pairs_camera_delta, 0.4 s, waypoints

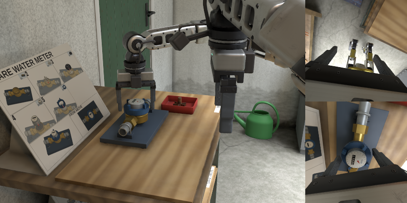R -53 15 1138, 1 93 37, 99 -5 9, 94. L 127 18 637, 1 93 37, 10 -37 92, 110. Base. Camera 526, -1 -93 -37

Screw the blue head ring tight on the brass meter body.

R: position x=+0 y=+0 z=+0 rotation rx=+0.0 ry=+1.9 rz=+0.6 grip=-23 | L: position x=+0 y=+0 z=+0 | base forward=+0 left=+0 turn_left=+0.0
